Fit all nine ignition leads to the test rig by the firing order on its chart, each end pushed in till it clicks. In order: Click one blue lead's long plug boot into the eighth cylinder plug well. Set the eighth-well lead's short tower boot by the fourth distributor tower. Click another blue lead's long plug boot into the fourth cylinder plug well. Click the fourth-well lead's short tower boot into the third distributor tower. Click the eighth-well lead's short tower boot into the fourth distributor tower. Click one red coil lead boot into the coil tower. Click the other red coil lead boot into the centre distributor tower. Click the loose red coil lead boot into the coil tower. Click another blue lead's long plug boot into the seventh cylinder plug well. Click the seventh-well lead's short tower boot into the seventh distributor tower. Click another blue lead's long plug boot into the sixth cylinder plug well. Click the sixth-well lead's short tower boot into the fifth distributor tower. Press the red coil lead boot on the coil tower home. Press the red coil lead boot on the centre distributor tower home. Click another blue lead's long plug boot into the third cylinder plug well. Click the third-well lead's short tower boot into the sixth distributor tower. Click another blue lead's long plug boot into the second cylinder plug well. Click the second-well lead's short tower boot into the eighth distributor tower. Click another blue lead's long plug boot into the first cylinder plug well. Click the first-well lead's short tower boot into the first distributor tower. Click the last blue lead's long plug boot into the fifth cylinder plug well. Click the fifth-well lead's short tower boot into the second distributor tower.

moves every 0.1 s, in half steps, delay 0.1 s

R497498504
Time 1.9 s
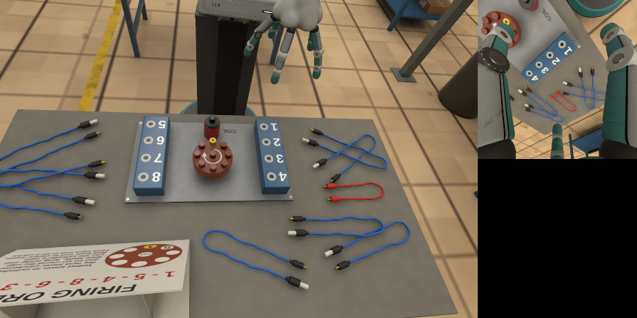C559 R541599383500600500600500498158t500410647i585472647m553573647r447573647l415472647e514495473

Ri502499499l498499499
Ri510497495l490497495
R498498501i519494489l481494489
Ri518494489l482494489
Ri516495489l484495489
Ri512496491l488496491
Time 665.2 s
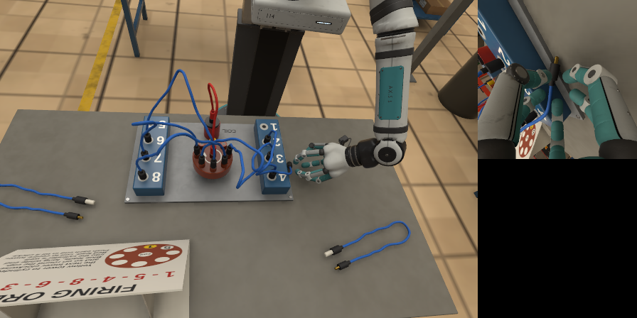C559 R572675352436574521495524403036t500474647i525492647m515521647r485521647l475492646e584558408

R486510498501508497500
R485508501504502500500
R484508503
R485508505503502501500
R485506505504502500500
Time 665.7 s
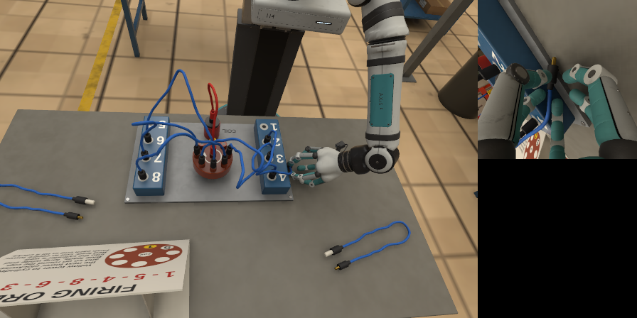C559 R568678352438574526490526404036t500474647i525492647m515521647r485521647l475492646e582562407

hold
R495500504
R499498503
hold
Rt500502500i499501500m499499500r501498500l501500500
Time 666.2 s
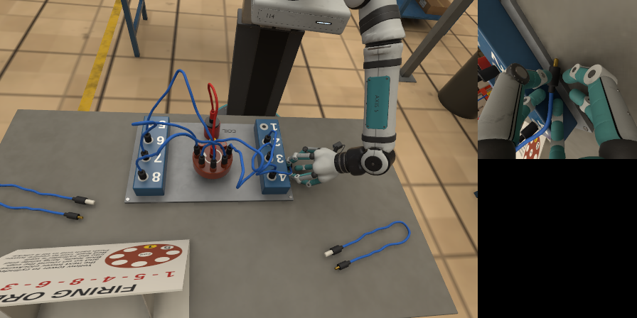C559 R567679353438573527490527404036t500474647i525492647m515521647r485521647l475492646e582563406

R495496503502498499500t500505500i495502500m497496500r503496500l505501500
R493492504503496496500m495493500r503496500l508503500
R495490503502496495500t500505500i495501500m497496500r503496500l504502500
R495490503504494494500t500505500i495502500m497496500r503495500l505502500
R500492504505486488500t500505500i495502500m498497500r503496500l504501500
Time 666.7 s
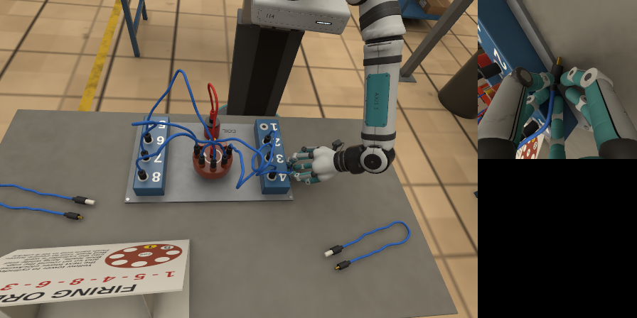C559 R566677353439575527495530405023t500481647i519494647m512516647r488516647l481494647e581560406

R503492505508480485500t500503499i495502498m496495498r503495498l506502498
R504490507509478482500t500506497i492503496m494492496r506492495l510503496
R505492506509476482500t500501500i499500500m500499500r501498499l501501500
R505492506508474485500
R504494509506474486500i502499502m502503502
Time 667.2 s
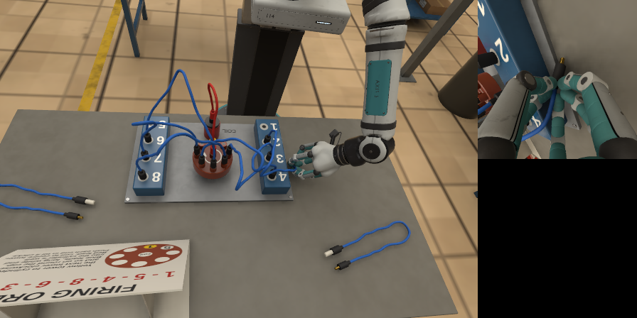C559 R568676354446581521520537409014t500485646i514496646m509511646r492514646l485494647e580551409

R504494509505472487500r498499501
R506494508505472487500l499502500
R506494508505472487500r499498500
R504494509505474487500
R503496505503484492500
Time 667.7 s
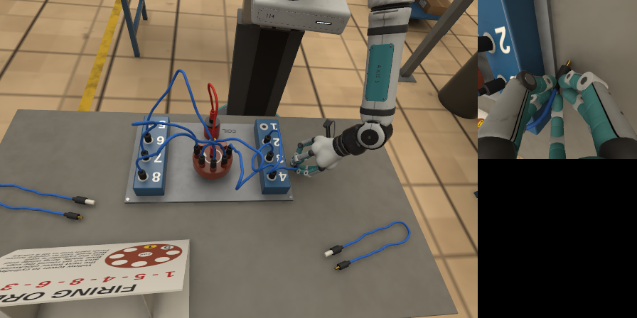C559 R570675356452587511548536420017t500484647i516495647m509513647r489514648l484495647e579543412

Rr501498499l501502499
hold
hold
Rr501498498
hold
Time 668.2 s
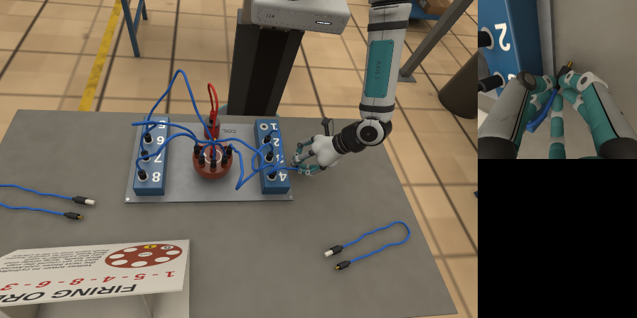C559 R570675356453588510550536421016t500484647i516495647m509513647r490514647l484495647e579543412

Ri499500499r502497498l501502499
hold
hold
Rr501497499
hold
hold
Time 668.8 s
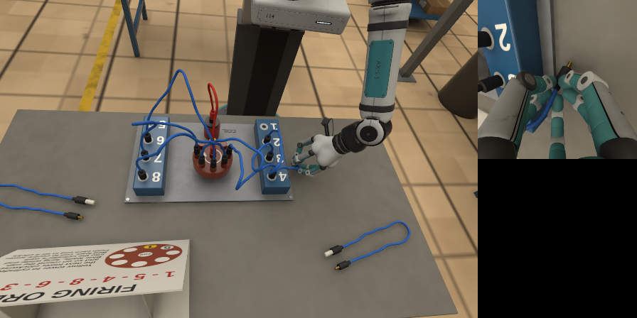C559 R570675356453588511550536421016t500484647i515495646m509513647r490513646l485495646e579543412

hold
R496498502507504492500
R494498501514510484500
R492500497516512483500
R494500496516510483500
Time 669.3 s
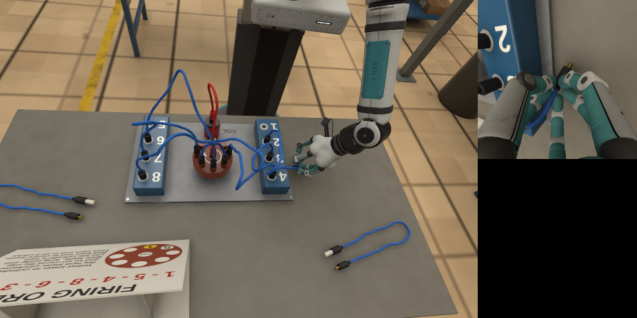C559 R570675356460590519549538421016t500484647i515495646m509513647r490513646l485495646e575544410

R493498499516510483500r501497499
R493498499514512484500
R496498500508508489500
R498498501503502496500l500503500
hold
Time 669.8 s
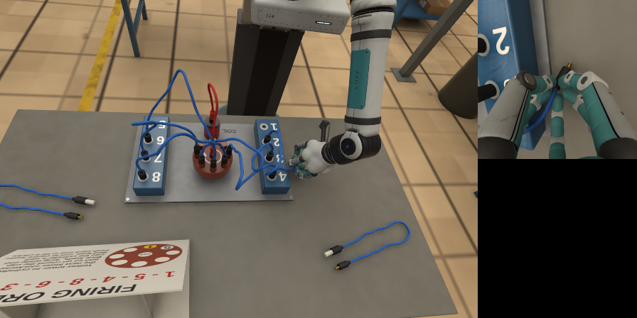C559 R569675355473591532547541422016t500484647i515495646m509513647r491513646l485495646e571548408

hold
Rr501497499
Rt500502500m499499500r502497500l502502500
Rt500505500i496501500m497496500r503495500l505502500
Rt500505500
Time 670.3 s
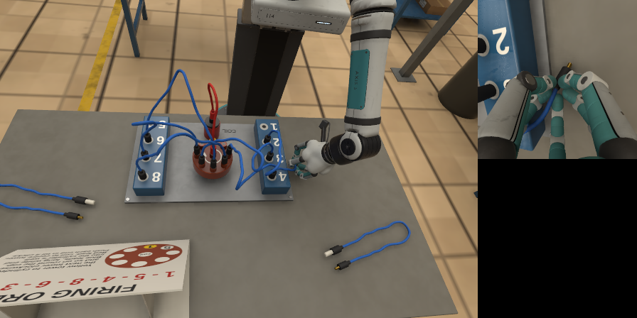C559 R569675355473591532547542422013t500486647i514495646m508512647r491513648l486494648e571548408

Rt500505500i496502500m497496500r504494499l506503499
Rt500505500i495502500m497495500r504493499l507504499
Rt500506500i495502500m496495500r505492500l508505500
Rt500507499i494502500m495493501r502495499l510505500
Rt500508498i491503501m494492499r501496496l512506497
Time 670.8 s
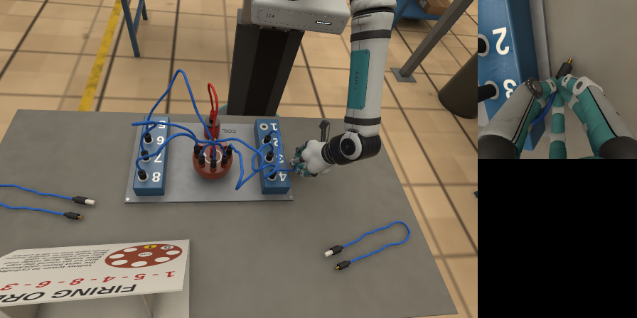C559 R569675355473591532547542422007t500490649i511496648m506509649r494512651l488494651e571548408

Rt500510498i490503499m494491497l509504497
Ri489503497l507503496
Rt500509496i488504494m493490494r506485496l513504494
Rt500510493i484504492m491486492r509480494l518505491
Rt500510493i483504492m490486492r509481494
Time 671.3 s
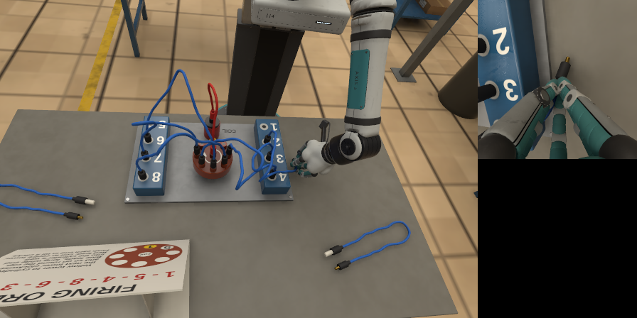C559 R569675355473591532547542422004t500493650i510497652m506508652r496513651l490496652e571548408

Rm490486492
Rl517507492
Rt500511494i483506491m490486492r508483491l518508491
Ri483505492m490487492r508483492l517507491
hold
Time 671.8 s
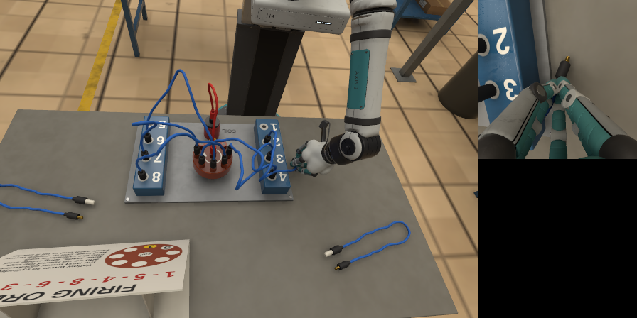C559 R569675355473591532547542422002t500493649i510497652m505506651r495511652l490495652e571548408

hold
R501476502494506501500
R506452499487514504500
R508436498483516506500l518508491
R511434499485516505500t500512494i482507491m490486492r509482491l519509491
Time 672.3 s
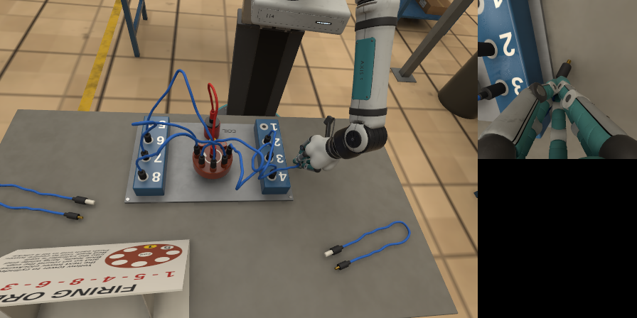C559 R571667355473592527540536416002t500493649i510496652m505506651r495511652l490494652e571540412

R512436492482520504500t500513493i480507490m489485491r510481489l521509489
R514440487480524505500t500514492i479507489m488484490r511480488l522510488
R517444476481540507500t500514492i477508488m487483489r512479488l524510487
R522452467478558506500t500515491i476508487m486481487r513477486l525510486
R523458460478566504500t500516491i475508486m486480487r514476485l526511485
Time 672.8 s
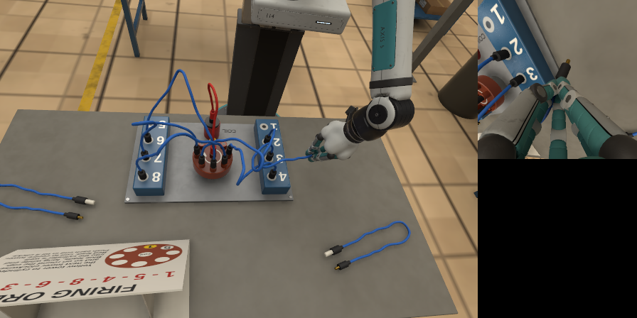C559 R576651349475595518506520402001t500494648i509497651m505506651r495511652l490495652e571531417

R524462459479566503500t500516490i474508485m485479485r515475484l528511484
R522476458480566505500t500517489i473509484m484478484r515474483l529512483
R519492462483568506500t500518489i471509483m483477483r516473482l530512482
R516518465486566507500t500518489m483476483
R512540470492560511500t500517489i472509483m483477483
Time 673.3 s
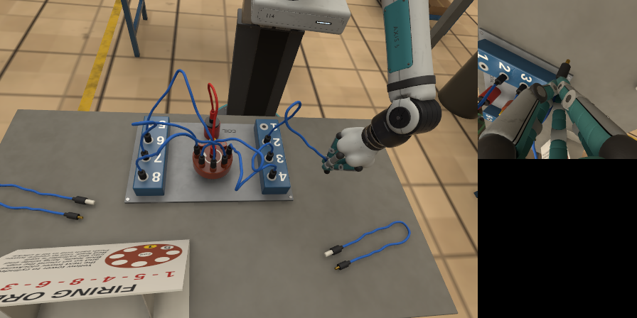C559 R582648337480597516445503416001t500494648i509497651m505506651r496511652l490496652e572537413

R510554475495556512500t500518488i470510482m482476482r516472481l531511481
R507558479495550512500t500519488i469510481m482476482r517471480l532512480
R505552482496544511500t500520487i468511480m481475481r518470479l533512479
R505544487495538509500t500521487i467511479m481474480r518469478l535513478
R501526493495522504500t500521486i467511478m480474479r519469477l535513477
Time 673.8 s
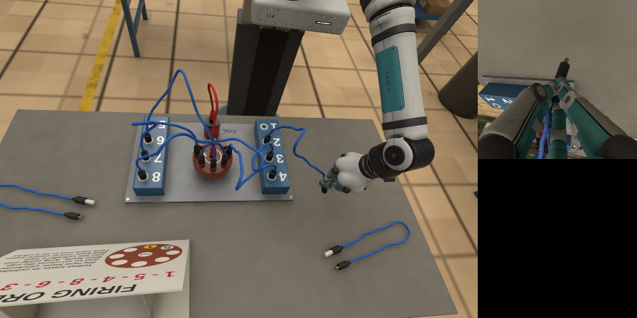C559 R585663331478595522414492449000t500494648i509497651m504505650r496511652l490495652e575557406

R500506500t500522486i465512477m480473478r519468476l537514476
Rt500523485i464512476m479472477r520467475l538514475
Rt500523484i463512474m478471475r521466473l539514473
hold
R501498502
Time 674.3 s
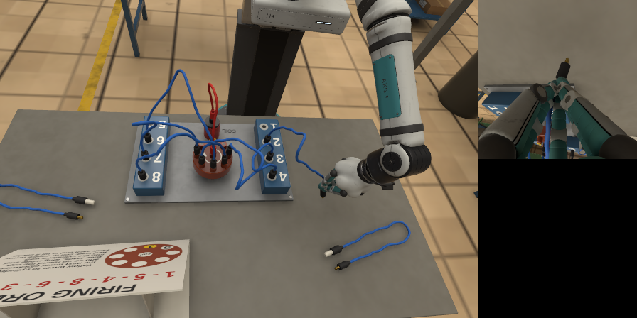C559 R585664331479595522413492452000t500495648i509497652m504505651r496511652l490496652e575558405

R516500505500494500500
R532502511499486498500
R542504513497482499500
R544504512497482499500
R543506510499482498500
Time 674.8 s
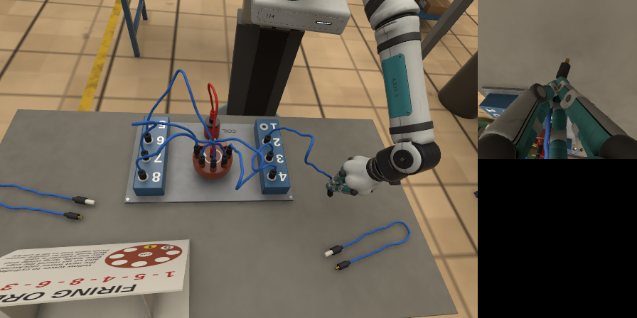C559 R594665333477595519419492442000t500495648i509497652m504505651r496511652l491496652e580557407

R538508510499484498500
R529510508500490500500
R516512505
R508514503500498500500
R504516503
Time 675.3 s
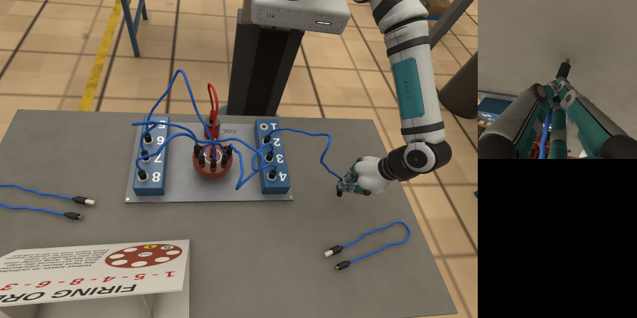C559 R601669334475595517424492435000t500495648i509497652m504505651r496511652l491496652e584560408

R503508501500500500500
hold
hold
hold
R497498504500500500500t500519487i467511478m480474479r518469477l534512477
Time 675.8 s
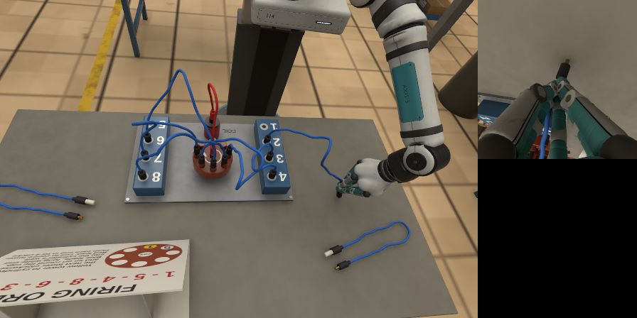C559 R601670334475595517424492435000t500495648i509497652m504505651r496511652l491496652e584562407

Rt500506493i483506488m491488489r508483487l518507488
Rt500491498i503500495m503504496r496500495l498500494
Rt500485501i510497496m507511497r491507497l491498495
Rt500485501i510498497m509514498r490507496l489498494
Rt500490501i506499498m507510498r493506496l490498496
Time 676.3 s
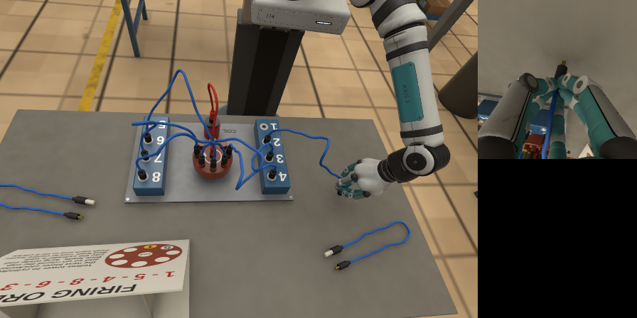C559 R601670334475595517424492435019t500482647i516495647m510513647r489515648l485495646e585562407

Rt500498499i503499499m502504499r498501498l495499499
Rm499500500r501499500l499500501
Rt500501500m499499501l501500502
hold
hold
